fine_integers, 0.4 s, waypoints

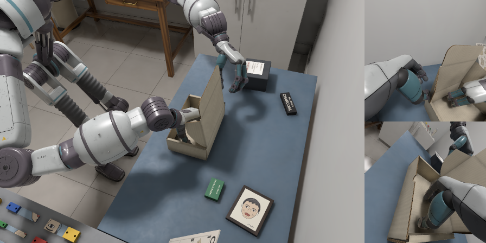R 711 -154 25, 29 -6 -96, 30 95 3, 62, tips 21 17 154, 30 99 155, 6 99 155. L 766 25 137, 3 -67 -74, -97 16 -18, 28, tips 20 -37 151, 30 -85 154, 6 -86 154. Base. Camera 973 -712 881, -31 55 -78, 91 40 -8
71120,-15400,2492,4431,28100,-224,6182,2103,1670,15353,2973,9870,15476,581,9913,15462,76580,2519,13690,16101,-20385,8089,2813,1981,-3688,15149,2991,-8483,15372,571,-8600,15395,0,0,0

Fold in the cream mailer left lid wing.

71179,-15449,473,4550,28228,-129,6420,3140,1694,15418,2970,10461,15462,588,9894,15456,76025,56,13248,16101,-19083,6470,585,2227,-4225,14982,2990,-7715,15251,571,-7926,15314,2,0,1
